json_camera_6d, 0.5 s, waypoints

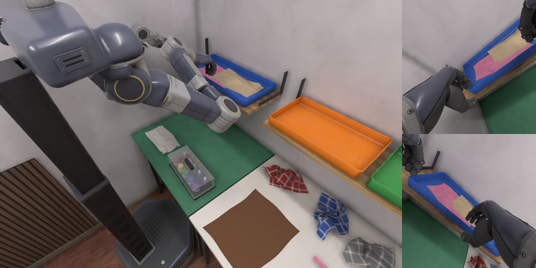R 14 -268 923, 24 56 79, 68 -68 28, 32, tips 15 24 124, 21 70 125, 4 70 125, -12 70 122, -28 72 109. L -109 -379 1048, 27 59 76, -80 58 -17, 31, tips 15 -24 125, 21 -70 125, 4 -70 125, -13 -70 122, -27 -73 109. Base. Camera 915, -6 -72 -69
{"right": {"position": [0.014, -0.268, 0.923], "rotation": [-0.694, -0.468, 0.546, 0.678, -0.681, 0.278], "gripper": 0.032, "thumb": [0.015, 0.024, 0.124], "index": [0.021, 0.070, 0.125], "middle": [0.004, 0.070, 0.125], "ring": [-0.012, 0.070, 0.122], "little": [-0.028, 0.072, 0.109]}, "left": {"position": [-0.109, -0.379, 1.048], "rotation": [0.539, 0.566, -0.624, -0.799, 0.578, -0.166], "gripper": 0.031, "thumb": [0.015, -0.024, 0.125], "index": [0.021, -0.070, 0.125], "middle": [0.004, -0.070, 0.125], "ring": [-0.013, -0.070, 0.122], "little": [-0.027, -0.073, 0.109]}, "base": [0.000, 0.000, 0.000]}

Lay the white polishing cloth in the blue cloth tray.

{"right": {"position": [-0.035, -0.271, 0.940], "rotation": [-0.694, -0.470, 0.545, 0.681, -0.675, 0.285], "gripper": 0.032, "thumb": [0.015, 0.023, 0.124], "index": [0.021, 0.070, 0.125], "middle": [0.004, 0.070, 0.125], "ring": [-0.012, 0.070, 0.122], "little": [-0.028, 0.072, 0.109]}, "left": {"position": [-0.159, -0.381, 1.065], "rotation": [0.556, 0.557, -0.616, -0.789, 0.587, -0.182], "gripper": 0.031, "thumb": [0.015, -0.024, 0.125], "index": [0.021, -0.070, 0.125], "middle": [0.004, -0.070, 0.125], "ring": [-0.013, -0.070, 0.122], "little": [-0.027, -0.073, 0.109]}, "base": [0.000, 0.000, 0.000]}
